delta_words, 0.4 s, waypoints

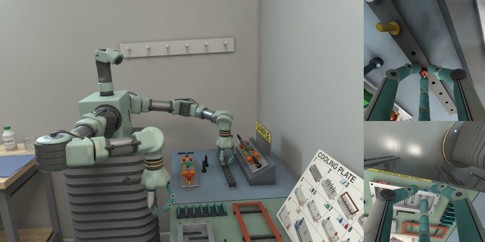R -108 517 867, 0 100 0, 29 0 96, 30, tips 0 -22 147, 20 12 147, -20 12 147. L 197 611 1449, -1 100 0, 100 1 3, 20, tips 0 18 146, 15 -9 147, -15 -9 147. Base. Camera 1502, -1 25 97, 100 6 0

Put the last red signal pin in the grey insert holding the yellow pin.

R right 0 open 1i500500500m501500500 L right 1 down 1 tipaway 0 close 12t500495500i495503500m505503500 B500500500
